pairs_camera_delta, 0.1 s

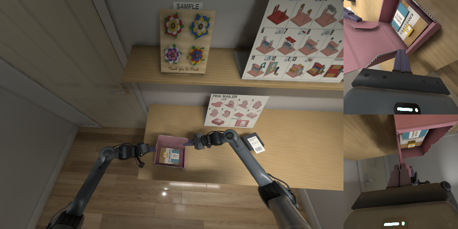R 94 197 779, -82 26 51, 0 89 -45, 7. L -124 236 776, 62 16 77, -71 53 46, 0. Base. Head 0 63. Camera 946, 0 -45 -89

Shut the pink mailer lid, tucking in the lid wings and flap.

R: position x=-3 y=+7 z=+3 rotation rx=-0.3 ry=+0.5 rz=-0.6 grip=-6 | L: position x=+13 y=-7 z=-9 rotation rx=+0.1 ry=+0.4 rz=-0.2 | base forward=+0 left=+0 turn_left=+0.0
